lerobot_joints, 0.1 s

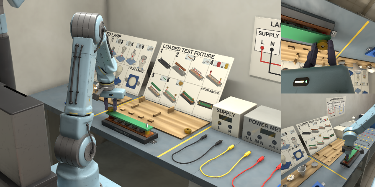R joints -17 13 17 124 -19 50 -5, 384 200 77, 1 0 -100, -50 87 0, 27. Torso joints 379. Camera -598 -945 736, 67 65 -37, 69 -72 -1
{"j1.pos": -17.0, "j2.pos": 13.2, "j3.pos": 17.0, "j4.pos": 123.7, "j5.pos": -19.2, "j6.pos": 50.1, "j7.pos": -5.2, "grip.pos": 37, "t1.pos": 378.8}

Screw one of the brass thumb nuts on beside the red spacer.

{"j1.pos": -20.9, "j2.pos": 13.9, "j3.pos": 12.2, "j4.pos": 122.5, "j5.pos": -17.6, "j6.pos": 50.7, "j7.pos": 18.0, "grip.pos": 24, "t1.pos": 378.9}
